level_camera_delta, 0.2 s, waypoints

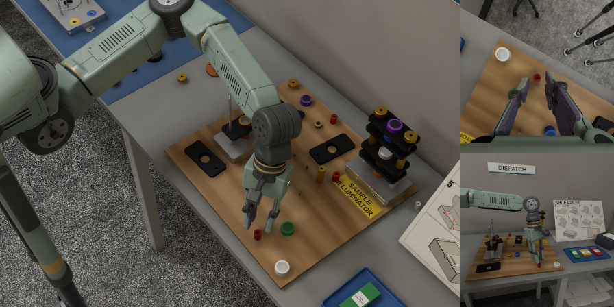R 47 1043 615, -10 97 -24, -91 0 41, 30. Base. Camera 1909, -1 80 60, 100 1 0

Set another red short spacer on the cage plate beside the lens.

R500502500 B500500500
